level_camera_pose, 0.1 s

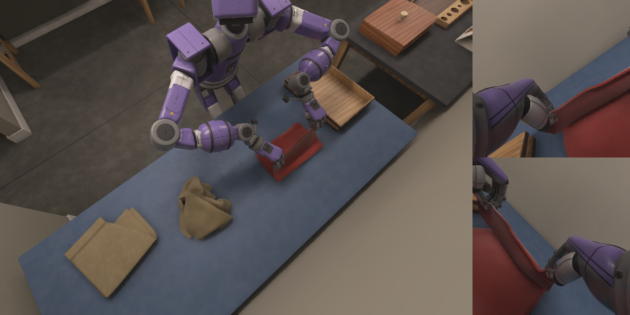R 147 948 376, 25 96 -13, 85 -28 -44, 0, tips 16 48 121, 22 58 126, 3 53 124, -13 51 121. L 328 945 538, 18 96 -22, -61 28 74, 0, tips 16 -41 123, 18 -57 125, 3 -49 126, -13 -47 121. Base. Camera 1059, -3 92 38, 100 3 0
R537737344525596487585472456000t500500500i500500500m500500500r500500500 L582736385518596478439528574000t500500500i500500500m500500500r500500500 B500500500

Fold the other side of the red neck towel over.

R534740347531594485584465458000t504528483i497477489m501492496r500501500 L580740388523594474440535572000t504467481i502521490m502513492
